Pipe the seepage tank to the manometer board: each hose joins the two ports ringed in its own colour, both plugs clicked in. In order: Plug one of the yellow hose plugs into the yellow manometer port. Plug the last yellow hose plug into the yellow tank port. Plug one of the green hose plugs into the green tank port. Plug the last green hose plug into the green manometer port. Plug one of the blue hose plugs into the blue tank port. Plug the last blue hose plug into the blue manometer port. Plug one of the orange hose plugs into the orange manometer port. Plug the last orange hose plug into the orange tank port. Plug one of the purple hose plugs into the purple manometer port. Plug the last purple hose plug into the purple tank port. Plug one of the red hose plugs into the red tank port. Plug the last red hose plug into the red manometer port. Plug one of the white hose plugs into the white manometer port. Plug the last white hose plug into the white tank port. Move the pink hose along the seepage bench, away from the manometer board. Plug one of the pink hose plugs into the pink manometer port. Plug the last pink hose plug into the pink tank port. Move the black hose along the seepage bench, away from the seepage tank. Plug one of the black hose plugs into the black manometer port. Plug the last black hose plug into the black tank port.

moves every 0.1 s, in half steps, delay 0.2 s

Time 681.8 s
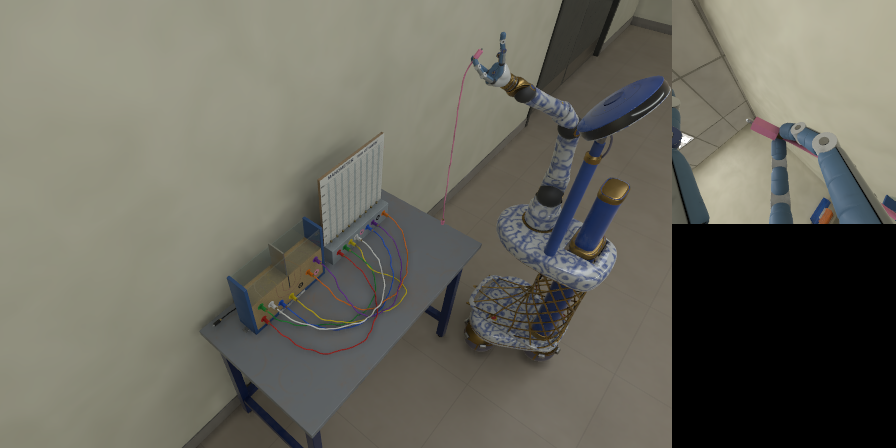C547 R613705632417444493444583495073t500387626i508499647m489499647e727789652

B483535500
B483536500
B483536500
B483534499
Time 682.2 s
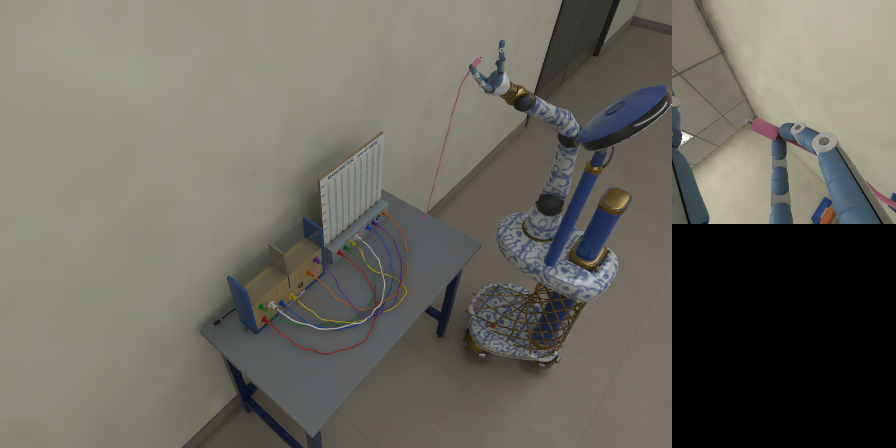C547 R609705617417444493444583495073t500387626i508499647m489499647e723789638

B485532499
B487528500
B490522500
B492516500
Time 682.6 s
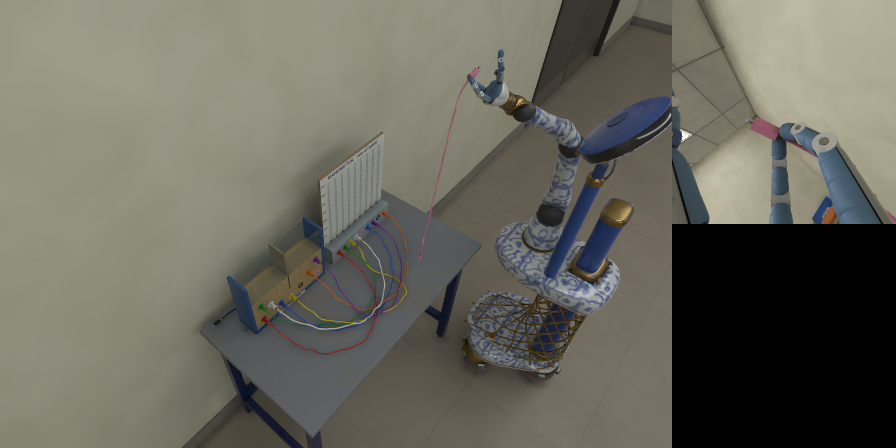C547 R604705602417444493444583495073t500387626i508499647m489499647e719789622

B495509500
B498504500
B500503500
B501506500
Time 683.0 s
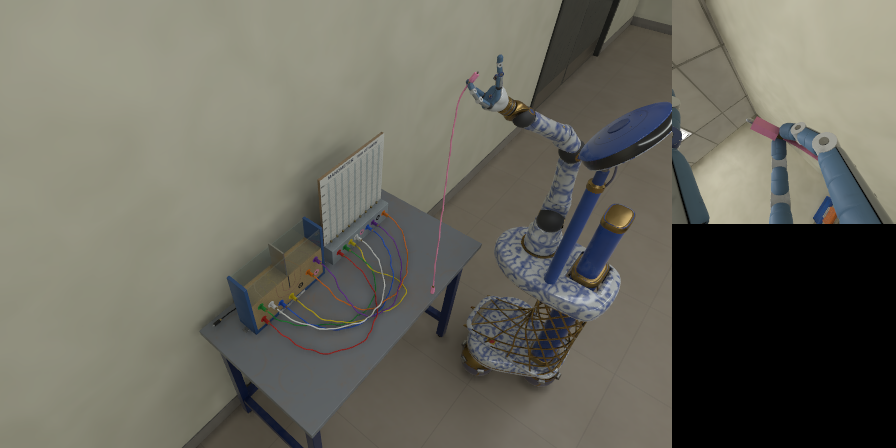C547 R602705595417444493444583495073t500387626i508499647m489499647e717789614

B501510500
B501515500
B501519500
B501522500
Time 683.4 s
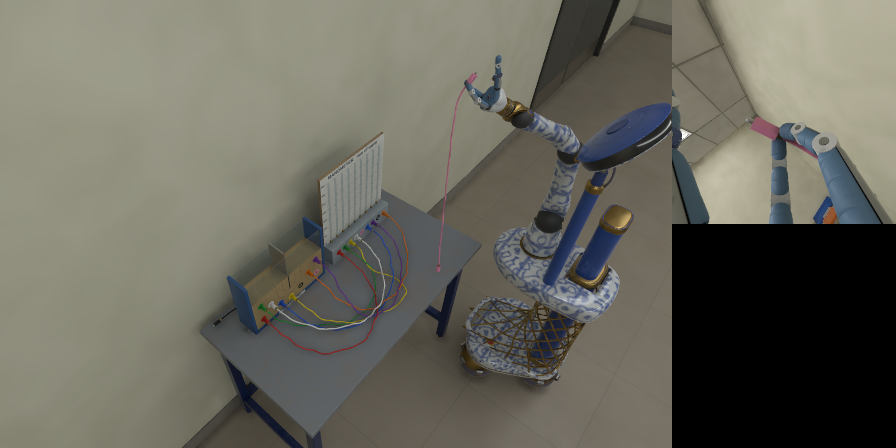C547 R600705594417444493444583495073t500387626i508499647m489499647e715789613

B501526501
B502530501
B502533500
B502535500
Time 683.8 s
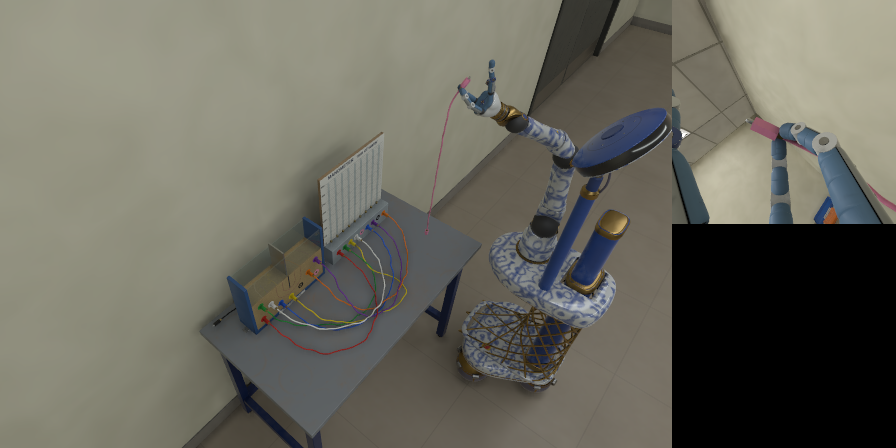C547 R593705586417444493444583495073t500387626i508499647m489499647e708789606

B502539500
B502541500
B503544500
B503546501
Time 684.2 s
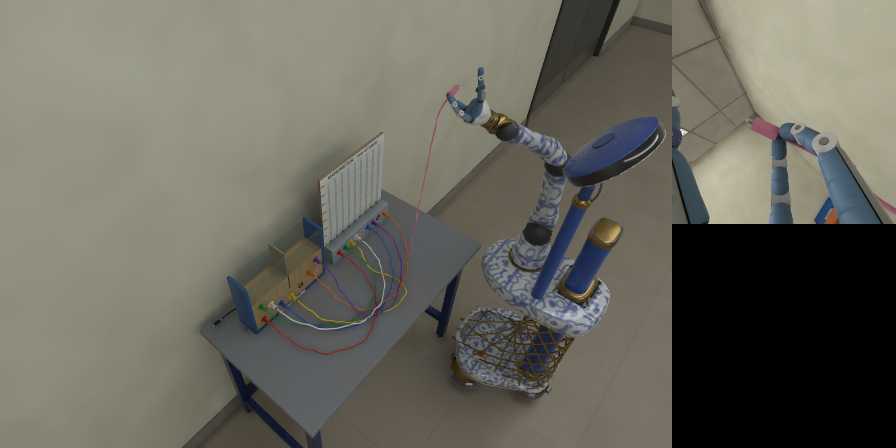C547 R582705575417444493444583495073t500387626i508499647m489499647e698789595

B503548501
B503550500
B503551500
B503553500
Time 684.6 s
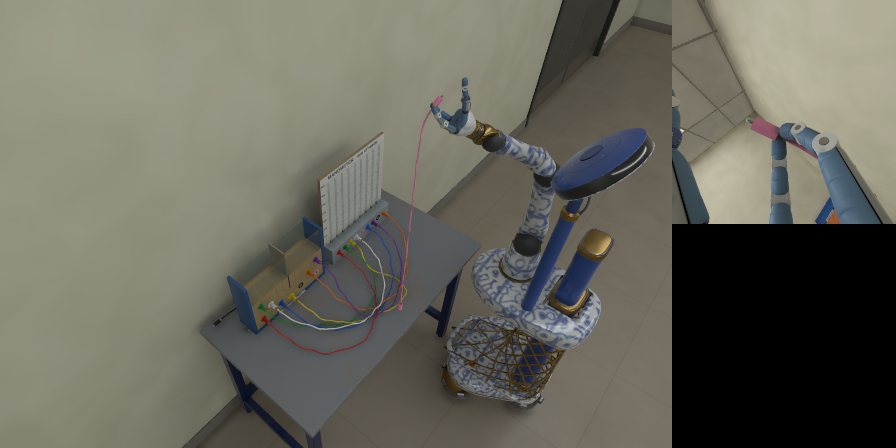C547 R566705559417444493444583495073t500387626i508499647m489499647e680789578

B503554501
B503555500
B503554500
B503555500
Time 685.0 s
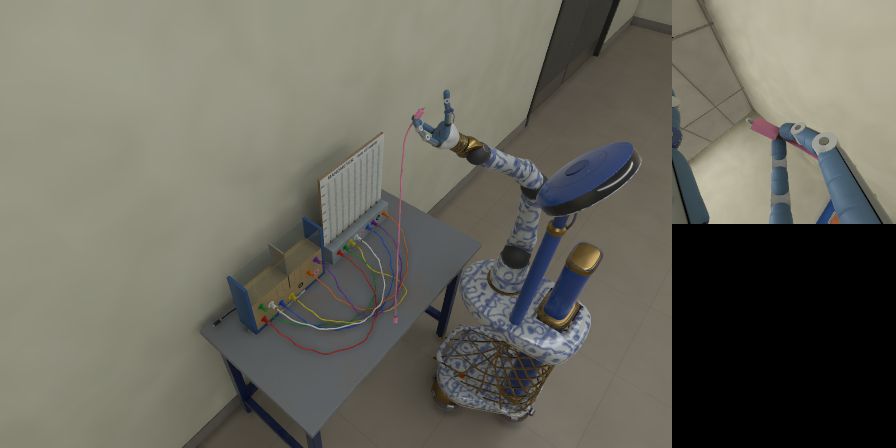C547 R552705544417444492444583495073t500387626i508499647m489499647e668789565

B503554501
B503554501
B503553500
B503552500
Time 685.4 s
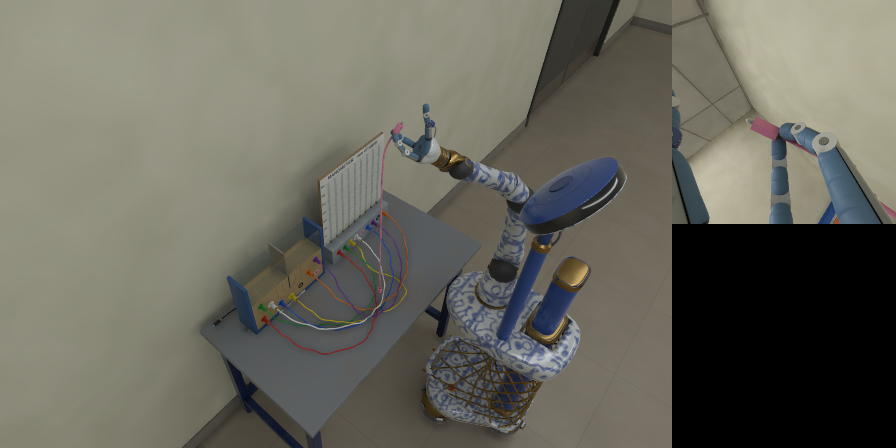C547 R535705528417444492444583495073t500387626i508499647m489499647e652789549

B503550500
B503549501
B503547501
B503544500
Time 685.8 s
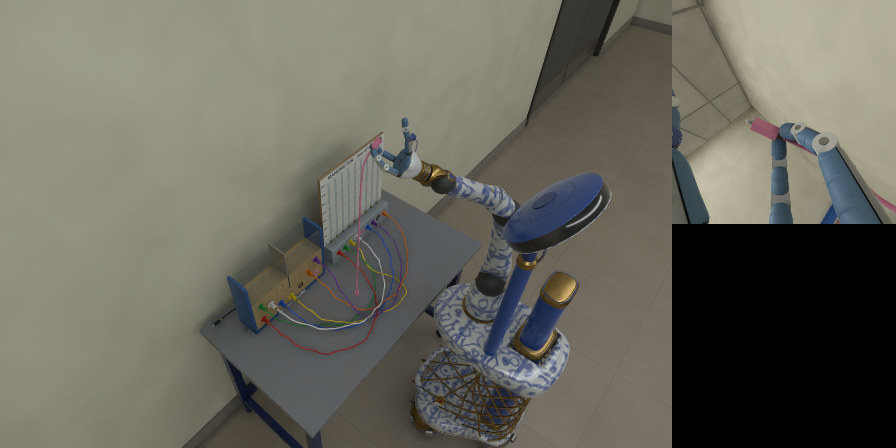C547 R520705512417444492444583495073t500387626i508499647m489499647e636789533

B502542500
B502539500
B502537501
B502534500
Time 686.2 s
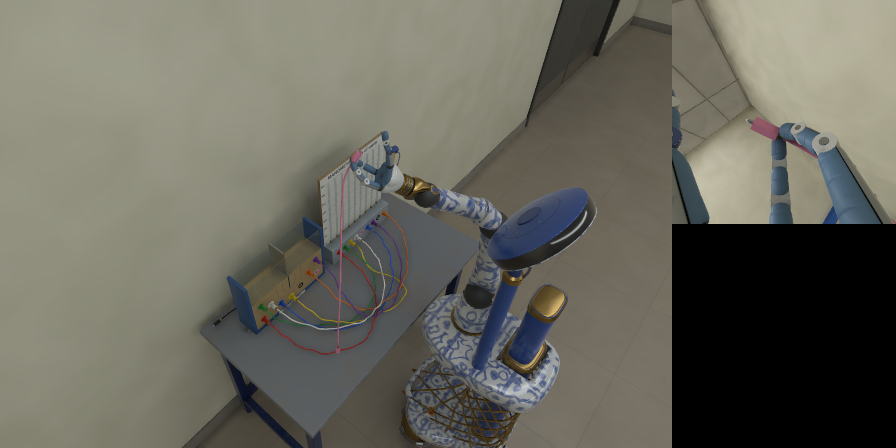C547 R506705498417444492444583495073t500387626i508499647m489499647e622789519

B502530500
B502526500
B501523501
B501519500
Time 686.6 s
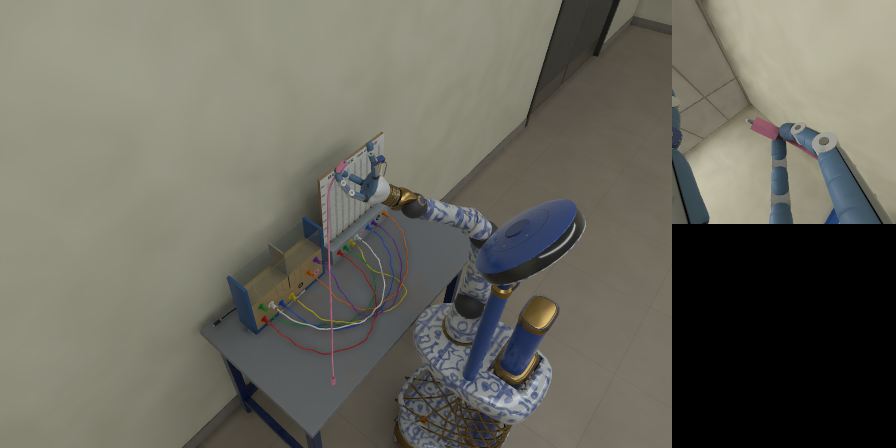C547 R497705488417444492444583495073t500387626i508499647m489499647e612789509

B501515500
B501512500
B500508500
hold
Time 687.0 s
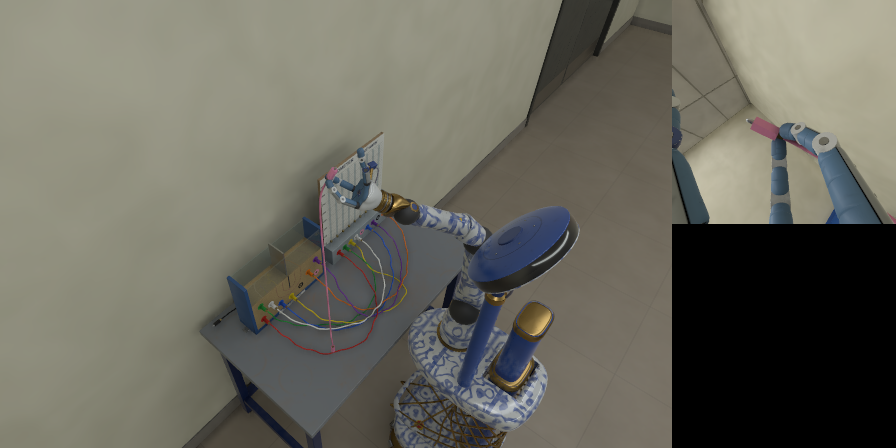C547 R491705483417444492444583495073t500387626i508499647m489499647e606789503

hold
hold
hold
hold
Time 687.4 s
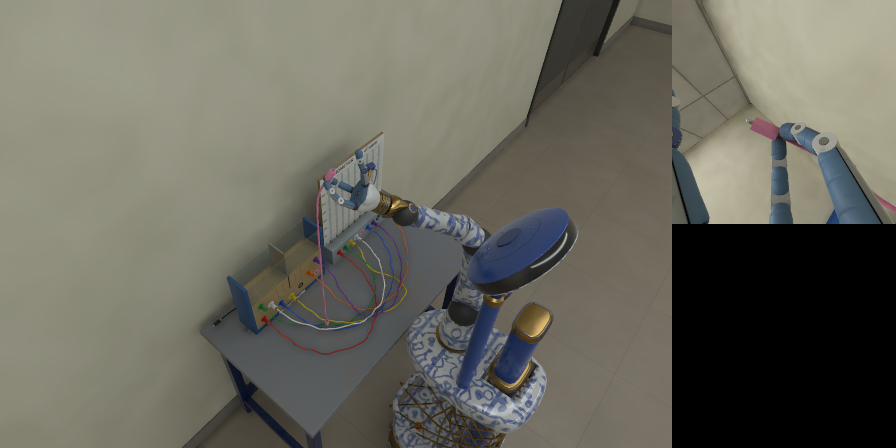C547 R491705482418444492444583495073t500387626i508499647m489499647e604789501

hold
hold
hold
hold
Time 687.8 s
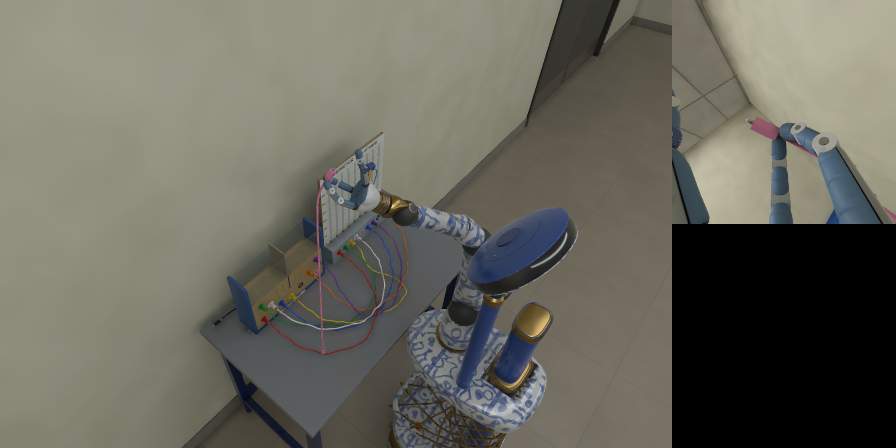C547 R490705482417444492444583495073t500387626i508499647m489499647e605789501

hold
hold
hold
hold
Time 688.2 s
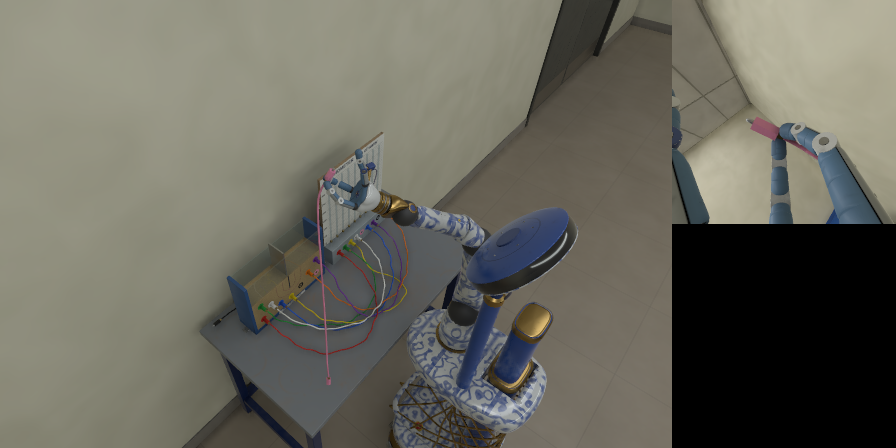C547 R490705482417444492444583495073t500387626i508499647m489499647e605789501

hold
hold
hold
hold
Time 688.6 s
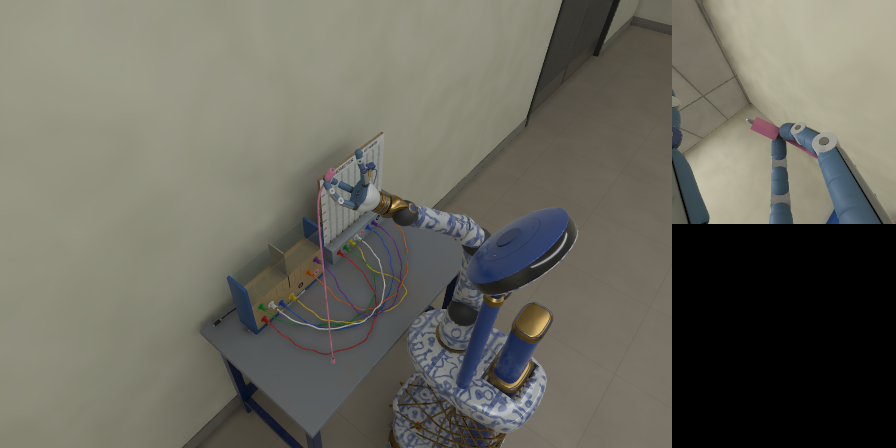C547 R490705482417444492444583495073t500387626i508499647m489499647e604789501

hold
hold
hold
hold
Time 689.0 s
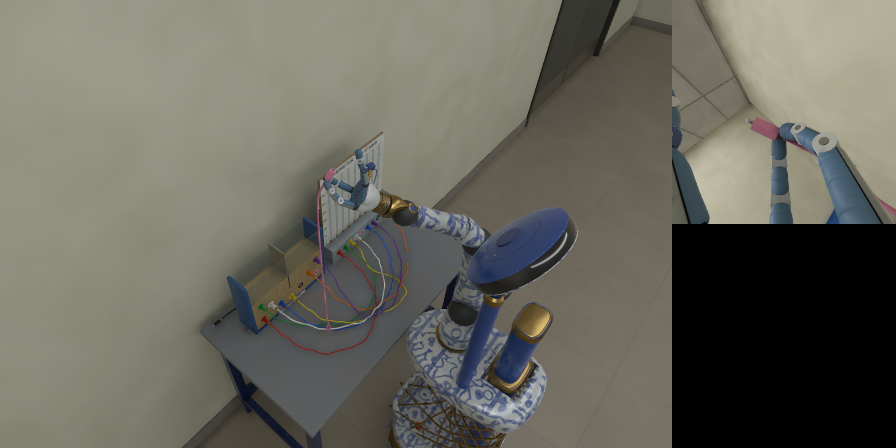C547 R490705482417444492444583495073t500387626i508499647m489499647e605789501

hold
hold
hold
hold
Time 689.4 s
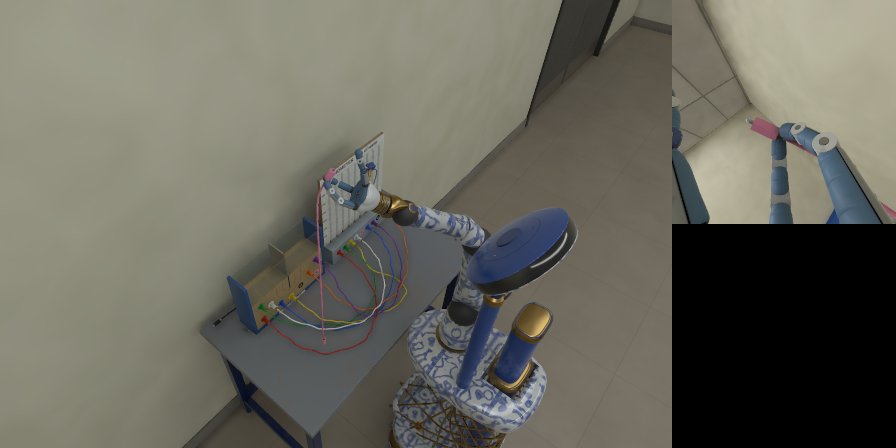C547 R490705482417444492444583495073t500387626i508499647m489499647e605789501

hold
hold
hold
hold
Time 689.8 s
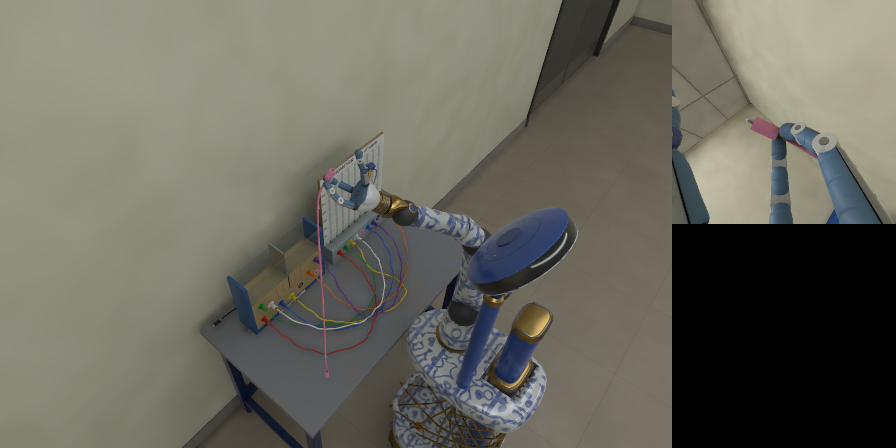C547 R490705482417444492444583495073t500387626i508499647m489499647e605789501

hold
hold
hold
hold
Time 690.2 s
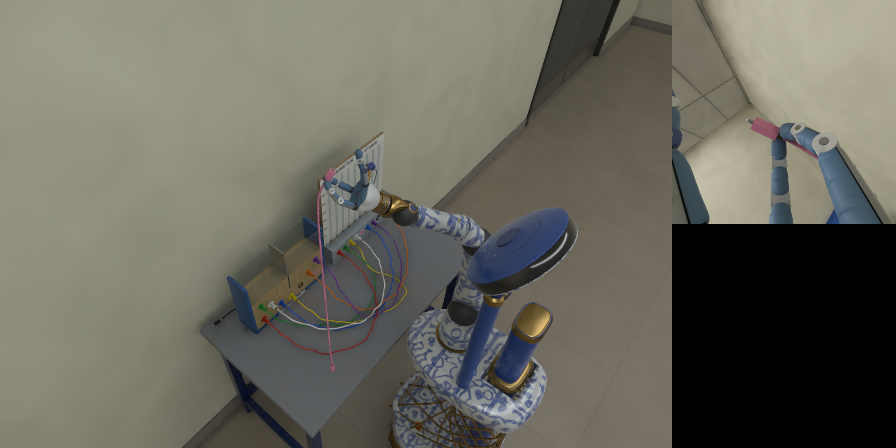C547 R490705482417444492444583495073t500387626i508499647m489499647e605789501

hold
hold
hold
hold
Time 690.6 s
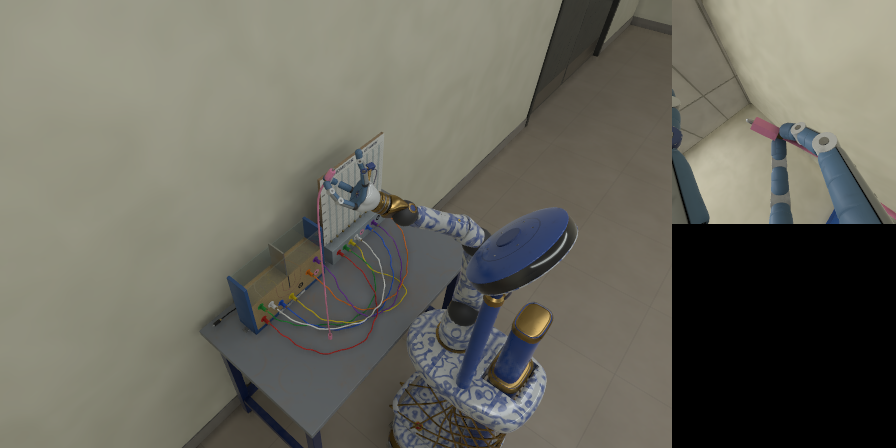C547 R490705482417444492444583495073t500387626i508499647m489499647e605789501

hold
hold
hold
hold
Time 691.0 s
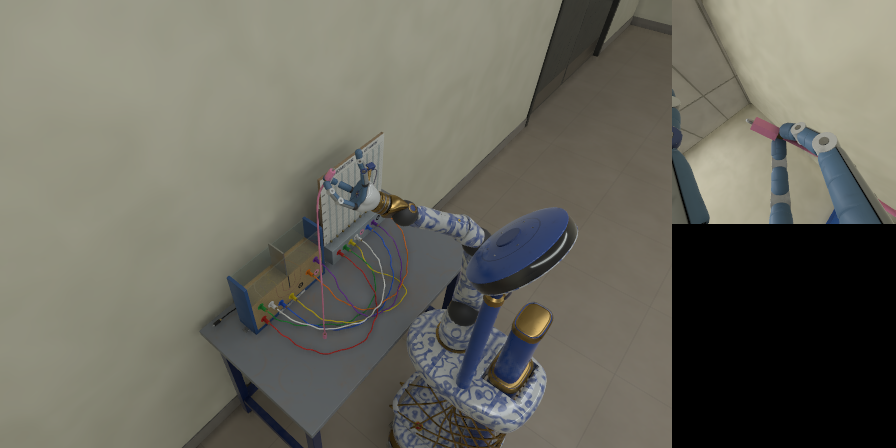C547 R490705482417444492444583495073t500387626i508499647m489499647e605789501

hold
hold
hold
hold
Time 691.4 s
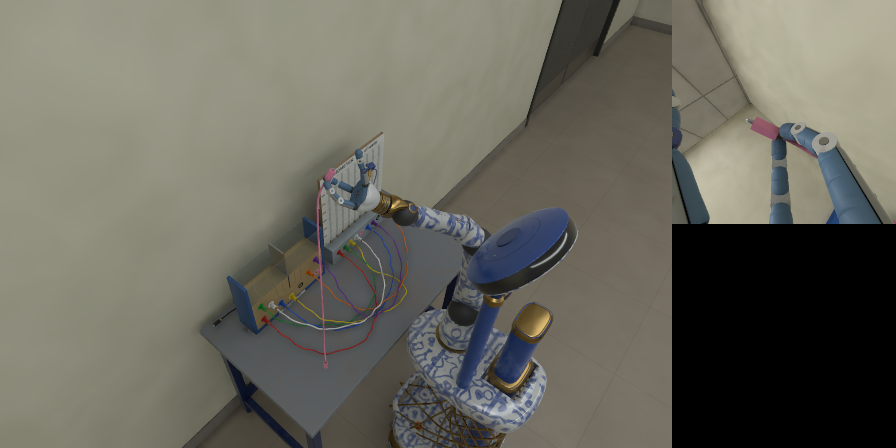C547 R490705482417444492444583495073t500387626i508499647m489499647e605789501

hold
hold
hold
hold
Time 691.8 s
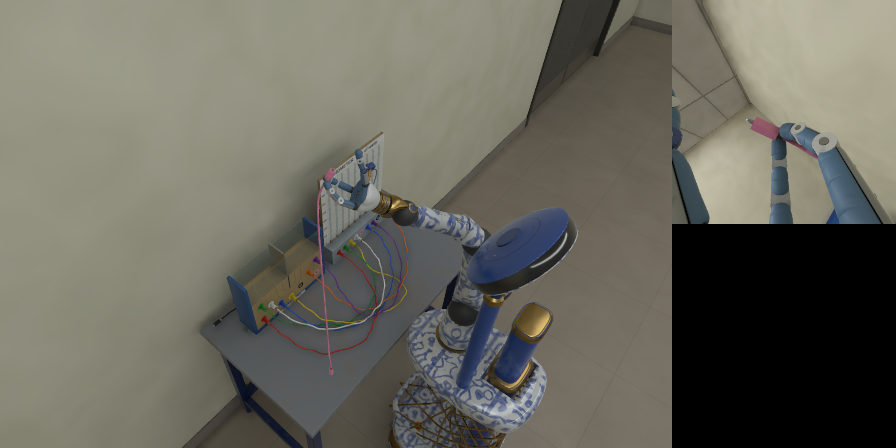C547 R490705482417444492444583495073t500387626i508499647m489499647e605789501

hold
hold
hold
hold
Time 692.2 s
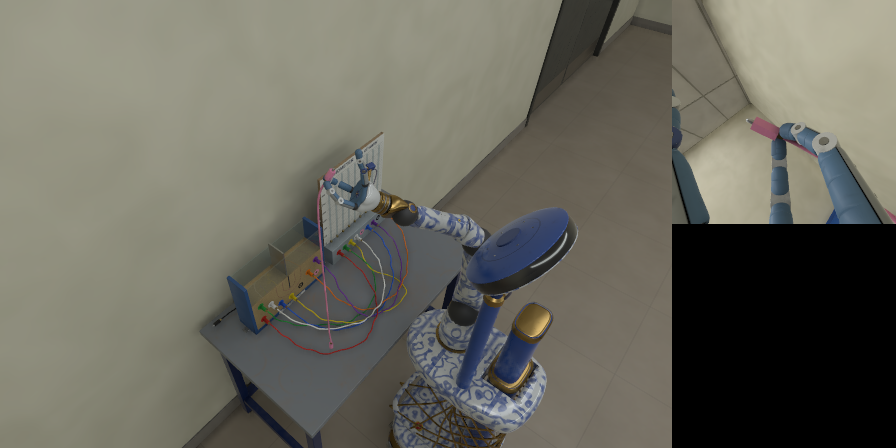C547 R490705482417444492444583495073t500387626i508499647m489499647e605789501

hold
hold
hold
hold
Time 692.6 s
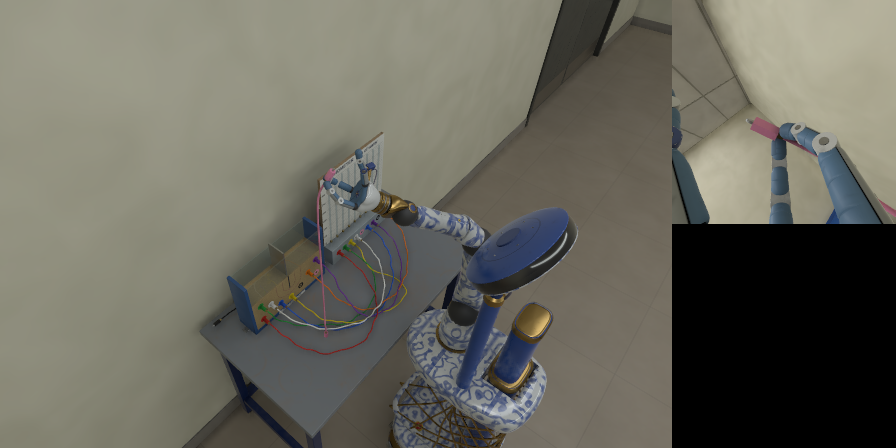C547 R490705482417444492444583495073t500387626i508499647m489499647e605789501

hold
hold
hold
hold
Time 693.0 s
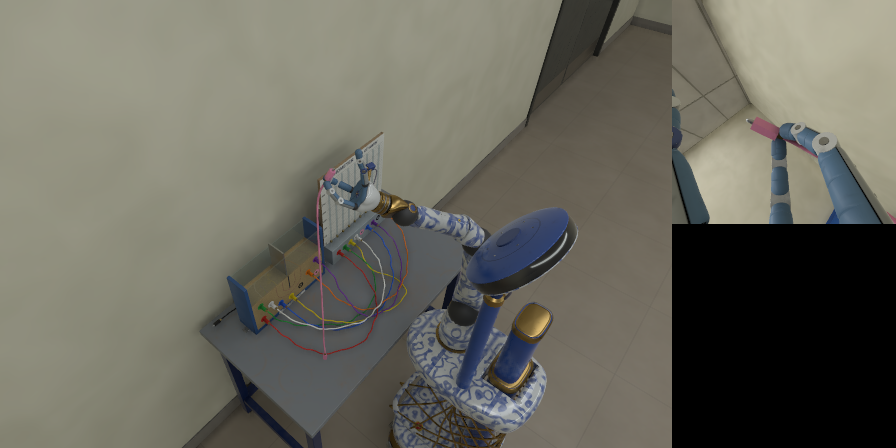C547 R490705482417444492444583495073t500387626i508499647m489499647e605789501

hold
hold
hold
hold
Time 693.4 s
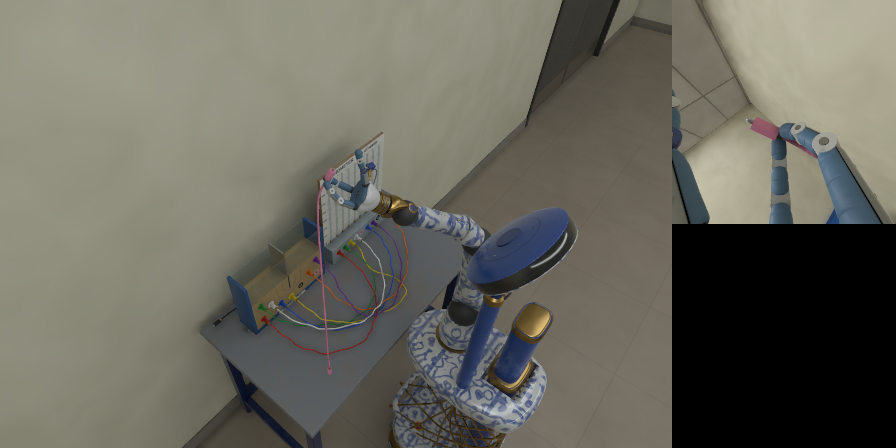C547 R490705482417444492444583495073t500387626i508499647m489499647e605789501

hold
hold
hold
hold
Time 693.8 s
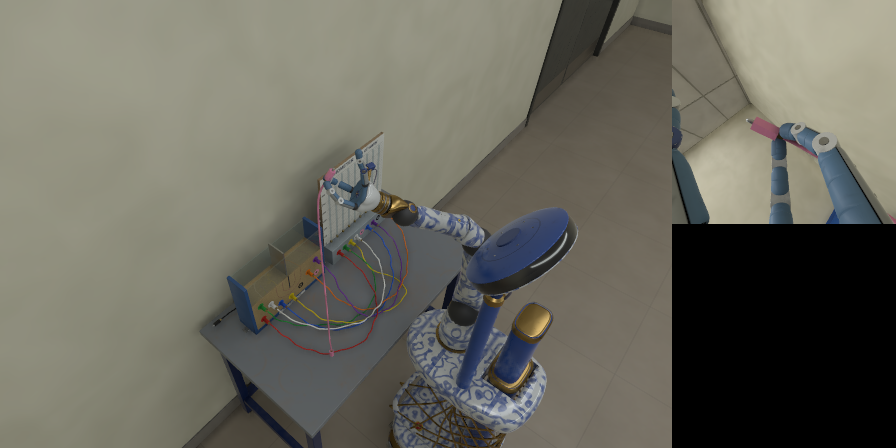C547 R490705482417444492444583495073t500387626i508499647m489499647e605789501

hold
hold
hold
R486502486500500503500
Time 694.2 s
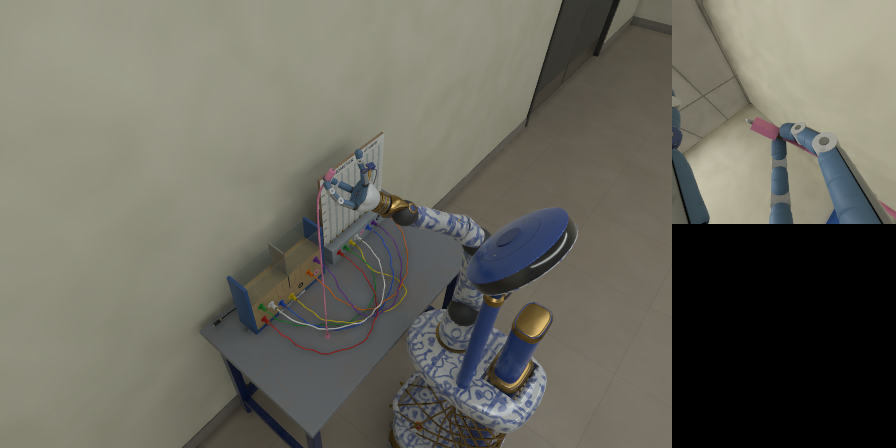C547 R490705482417444492444583495073t500387626i508499647m489499647e605789501

R469506469498500504500
R457508455497500505500
R457506452496500508500
R462504451498500510500
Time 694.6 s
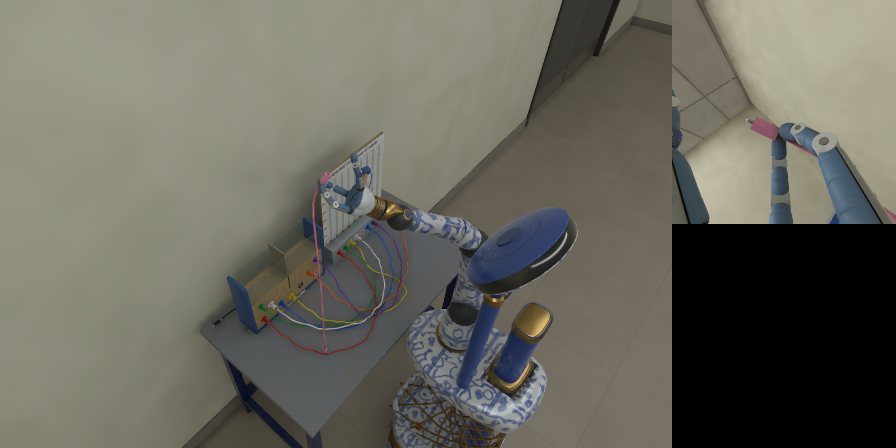C547 R486706478418443493443582494073t500387626i508499646m489499647e602789499

R458506449498500507500
R450512453497500505500
R447514458497500505500
R450516461e446520457
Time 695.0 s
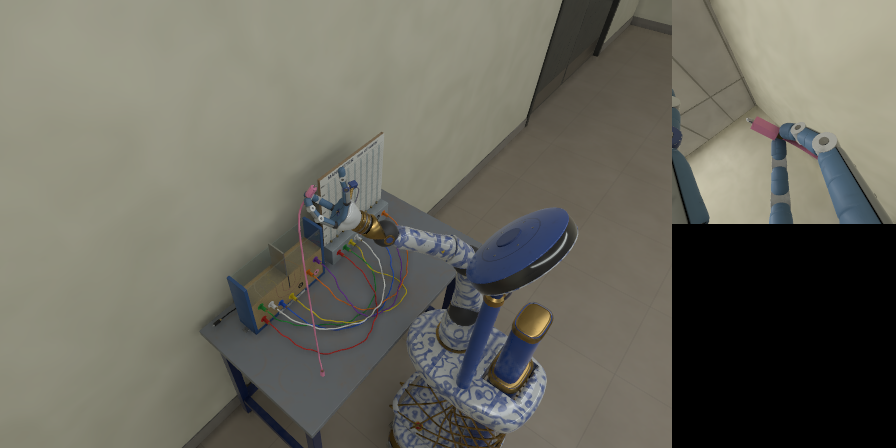C547 R477707467422438494439579493073t500387626i508499646m489499647e594790483

R453520466497502500500e454520463
R467530489500508487500e482512469
R481538511504512476500
R500538531506514469500
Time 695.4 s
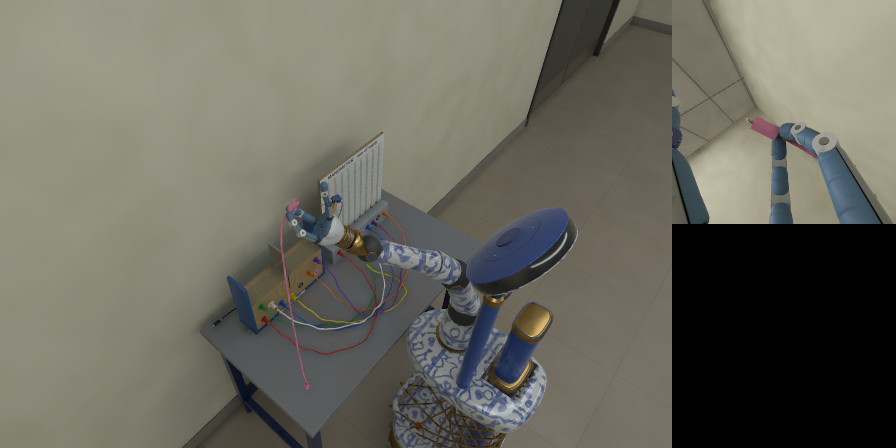C547 R466711460422438496438578493073t500387626i508499646m489499647e583795473

R510538544509514467500
R516534547507514465500
R517534551506516466500
R515538552504516468500
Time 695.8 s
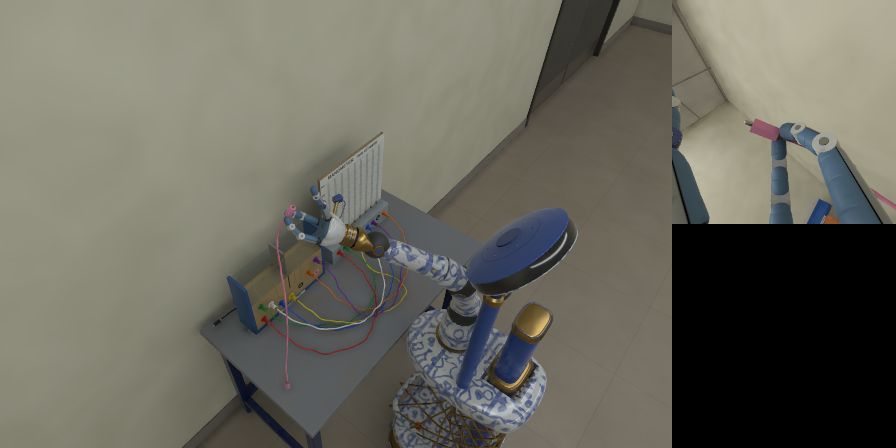C547 R466720467410457501457590502073t500387626i508498646m489499647e587795467

R515542558503518466500
R520546567500522466500
R521550569497526466500
R522556573495530465500
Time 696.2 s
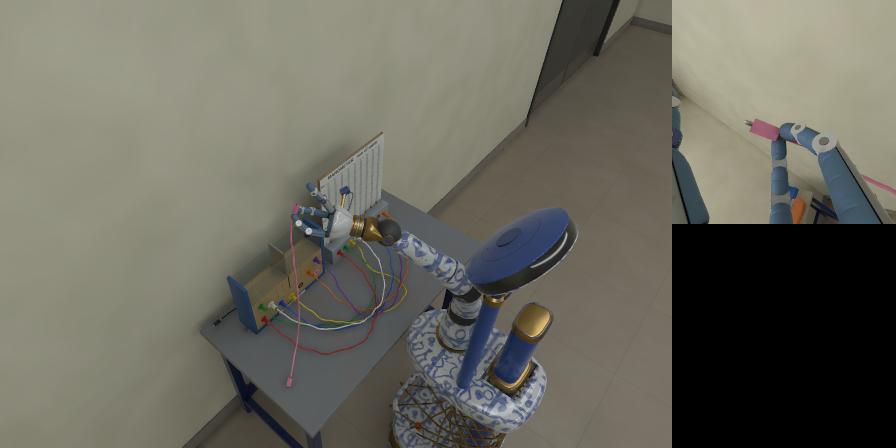C547 R469729479403480511481598508073t500387626i508498647m489499647e590796462

R523562580493534467500
R522568586492536465500
R524572592490540464500e457516492
R525574596490540464500e448518500
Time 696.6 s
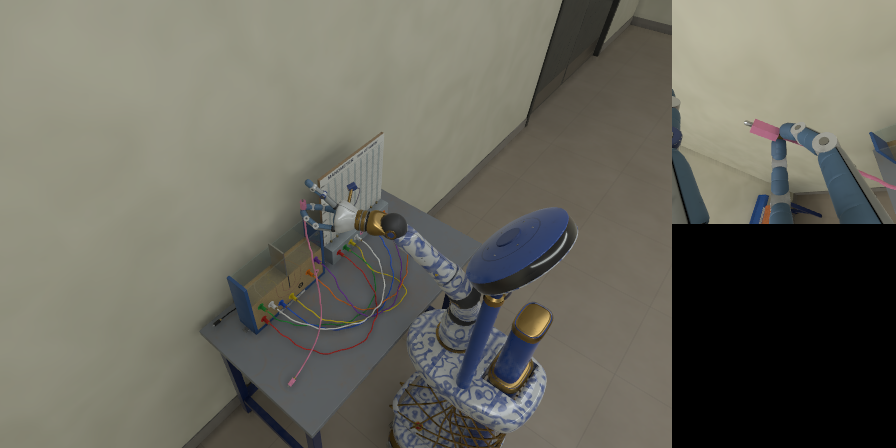C547 R474743495406505533507600505073t500387626i508499647m489499647e588798458

R525576596489540465500e444512511
R527576598486540465500e437516518
R527578598485540466500
R530586598479540468500
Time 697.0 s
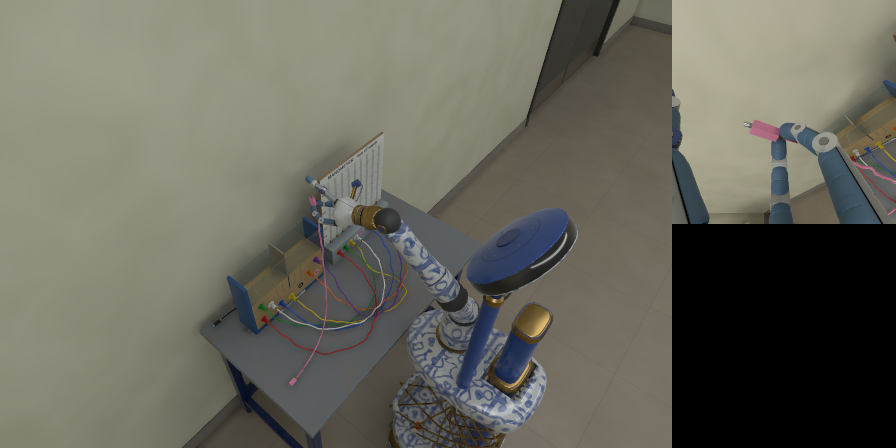C547 R481759516423531556531595492073t500387626i508499647m489499647e579801458

R535590595473538473500
R541592593468536477500
R542594590463534481500
R542596590462534482500
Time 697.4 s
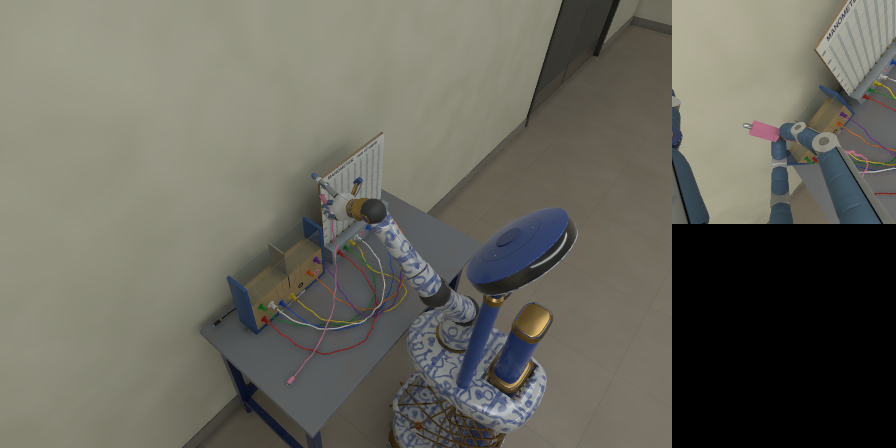C547 R490781539453558566545581461073t500387626i508498647m489499647e566804466

R542596590462536482500
R540596592462536482500
R540594592462534482500
R544596593462534482500
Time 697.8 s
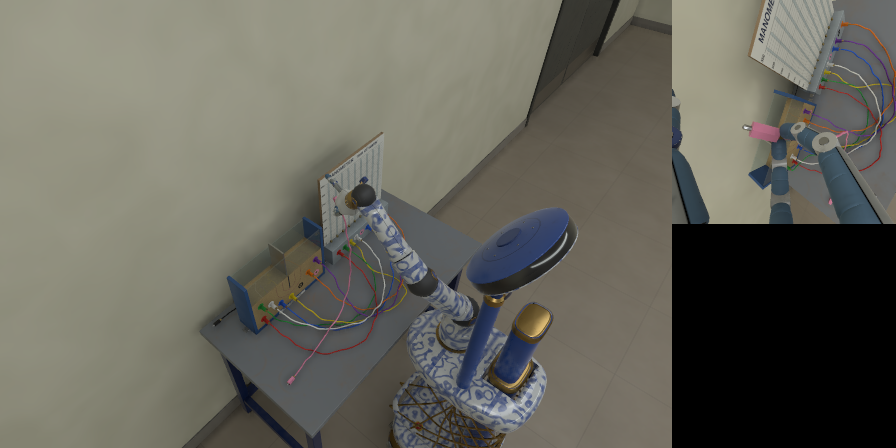C547 R498800555474578558540563433073t500387626i508498647m489499647e559805475

R544596593465534483500
R546596589468532487500
R553598586472532492500
R561598579479528500500
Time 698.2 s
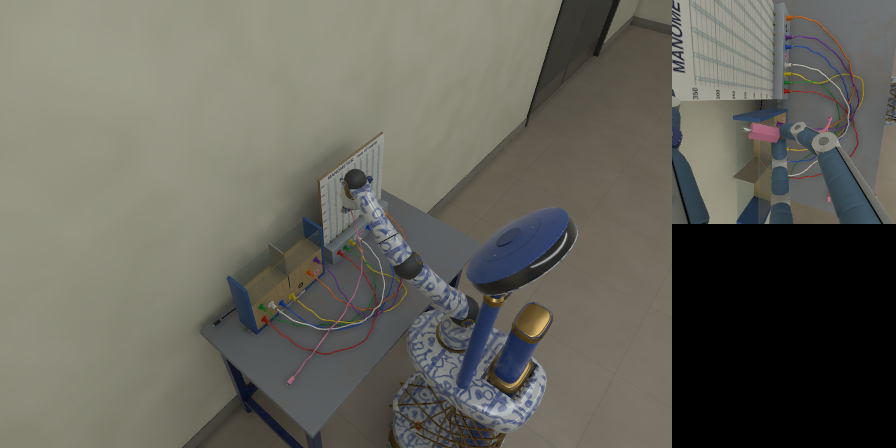C547 R508821574497593538527537411073t500387626i508498646m489499647e551810495

R566598573488526505500
R569598567494524508500
R571598566495524509500
R572600568495524509500
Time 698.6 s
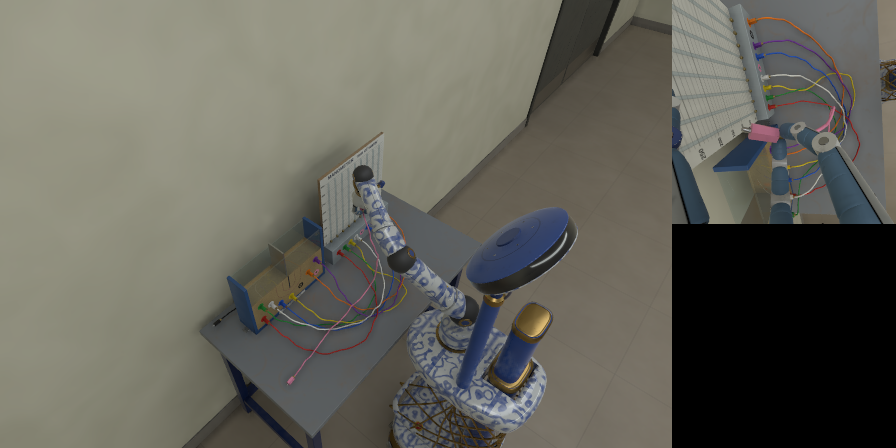C547 R521842590503597524508524403073t500387626i508498646m489499647e547815506

R571598566496524508500
R569598564496522508500
R574600566495524509500
R574600566498524510500e509518560
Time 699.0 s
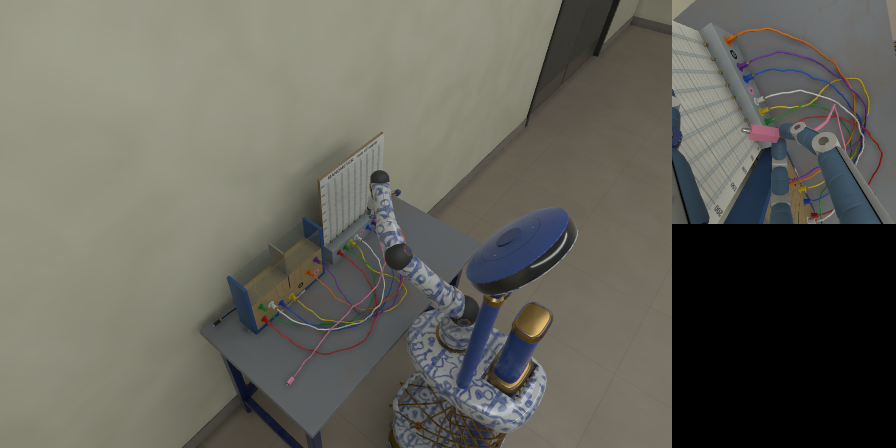C547 R538867605499598518487518402073t500387626i508498646m489500647e545819514

R575600565499524508500e510524562
R582596554504522505500
R591594547507522499500
R599586537513522494500
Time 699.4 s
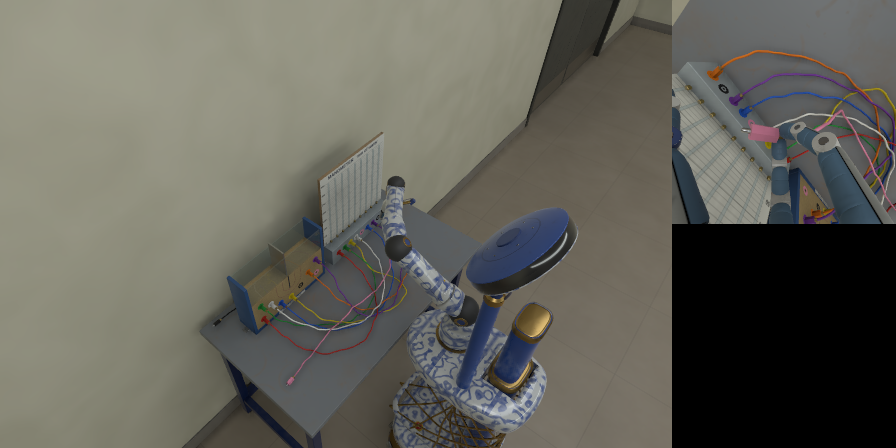C547 R554888618496599516469514406073t500387626i508498646m489500647e547825527

R605582532518522490500
R607580525518520487500
R606578524518520487500
R597576523517518486500
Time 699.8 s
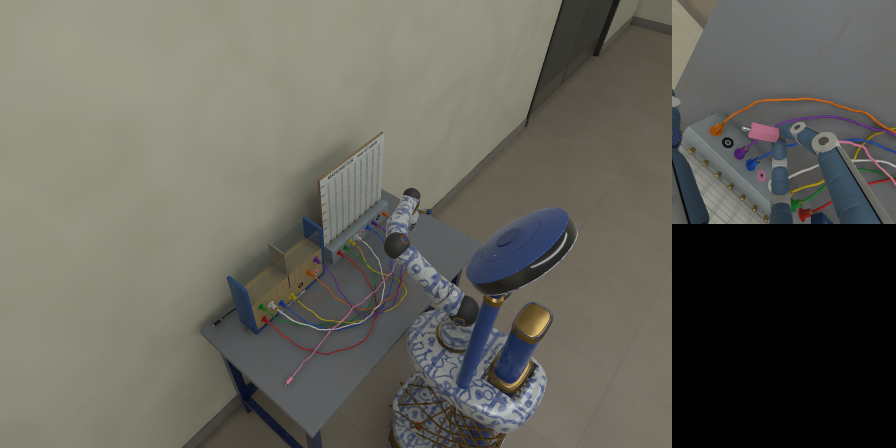C547 R573905625503597524457523413073t500387626i508498646m489499647e546829533

R586576522517516486500
R566574520514512486500
R550572516511508485500e488556523
R532564513510504487500
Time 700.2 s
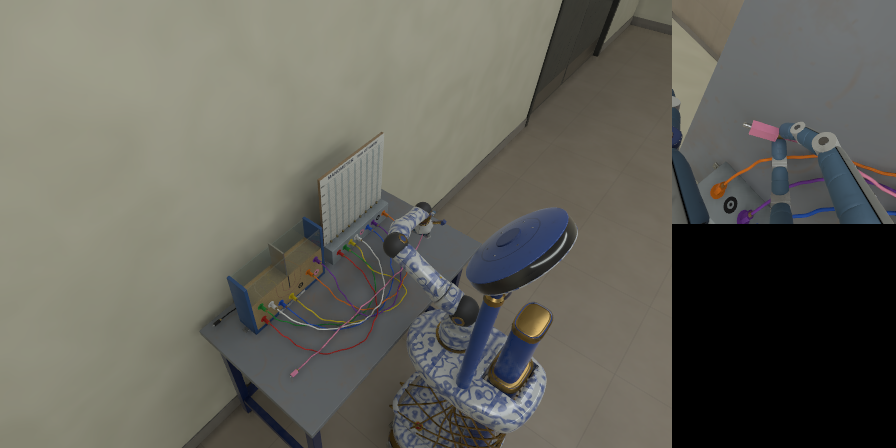C547 R594922630515593533449536422073t500387626i508498646m489499647e547837540

R522554510507502489500
R514544507504502492500
R509532505
R505518503
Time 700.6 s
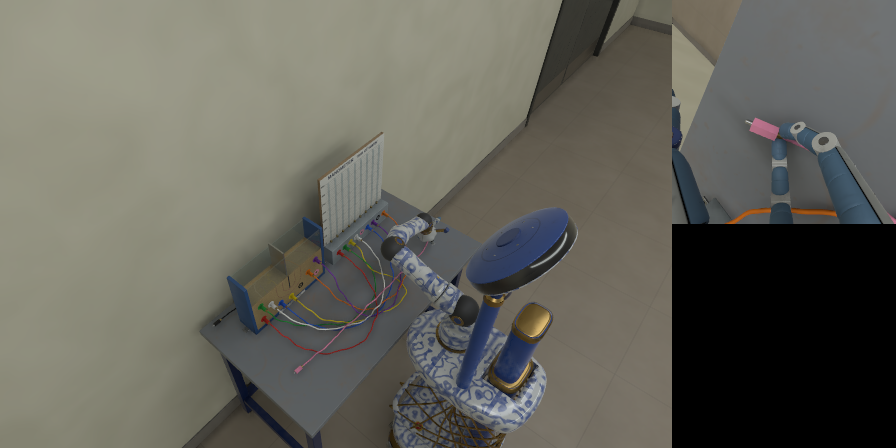C547 R600935632524590537449544426073t500387626i508498646m489500647e545848545

hold
hold
R497498500502500499500
hold
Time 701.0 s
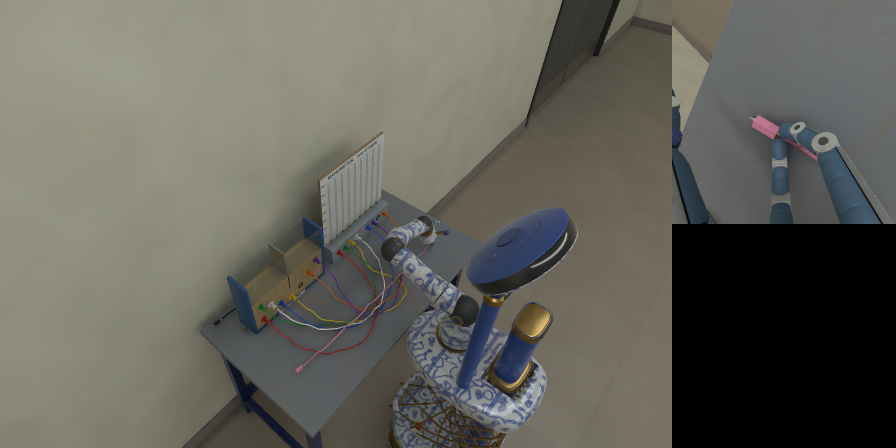C547 R601938633525589537450545426072t500387626i508498646m489500647e545851546

hold
Rt500519515i506504500m493505500
Rt500536521i512507500m489507499
Rt500544521i512507499m488506498
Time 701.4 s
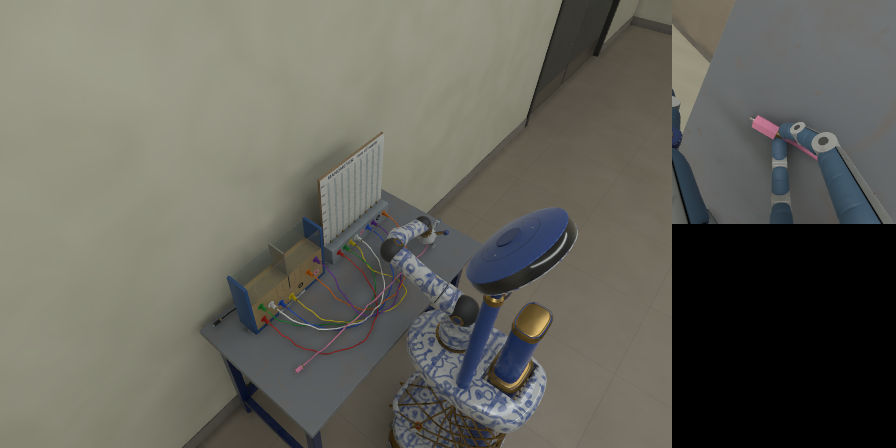C547 R601938633526589538450546426070t500391630i508498646m488501647e545851546

Rt500540512i512509500m491506500
Rt500533504i504506501m499504501
Rt500524499i500504502m503503502
Rt500519496i497503502m506504502
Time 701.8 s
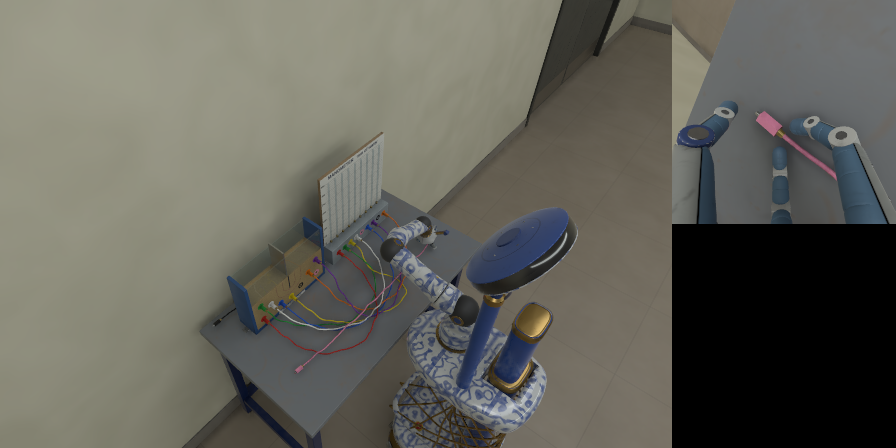C547 R601938633526589538450546426055t500439651i520507645m477507645e545851546

Rt500512496i495505502m508505502
Ri494506501m509506501
Ri495507500m506506501
Ri498506499m501506500
